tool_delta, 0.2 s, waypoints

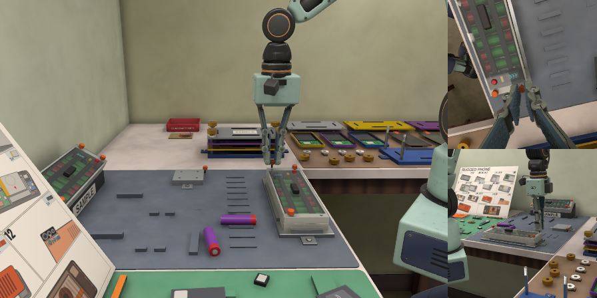R 111 253 763, 0 100 0, -100 0 -2, 10. Base. Camera 1146, 0 30 95, 100 0 0

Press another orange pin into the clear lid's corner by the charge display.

R500500504500500500490 B500500500
